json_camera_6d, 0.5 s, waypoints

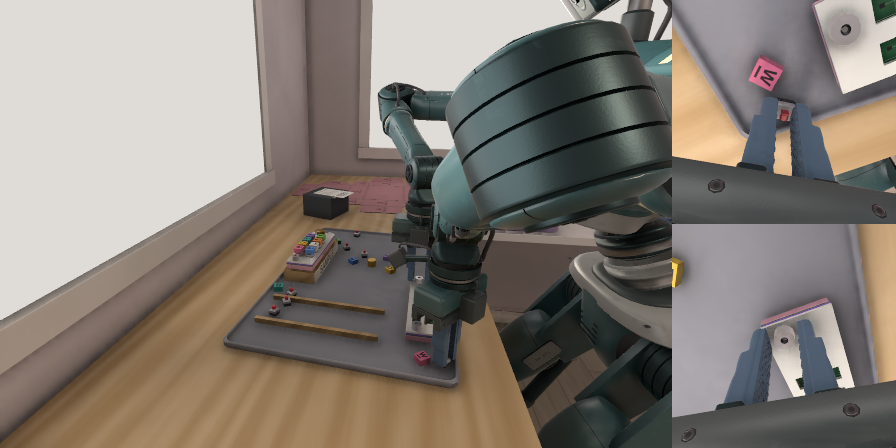R 168 103 755, 1 95 32, 93 11 -34, 22. L 161 191 553, 1 94 33, 77 -22 60, 13. Base. Camera 390, 0 -94 -33
{"right": {"position": [0.168, 0.103, 0.755], "rotation": [0.361, -0.306, 0.881, 0.933, 0.109, -0.344], "gripper": 0.022}, "left": {"position": [0.161, 0.191, 0.553], "rotation": [-0.640, -0.249, 0.727, 0.768, -0.218, 0.602], "gripper": 0.013}, "base": [0.000, 0.000, 0.000]}

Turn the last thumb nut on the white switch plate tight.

{"right": {"position": [0.168, 0.103, 0.755], "rotation": [0.419, -0.300, 0.857, 0.908, 0.130, -0.399], "gripper": 0.022}, "left": {"position": [0.161, 0.191, 0.553], "rotation": [-0.640, -0.249, 0.727, 0.768, -0.218, 0.602], "gripper": 0.000}, "base": [0.000, 0.000, 0.000]}
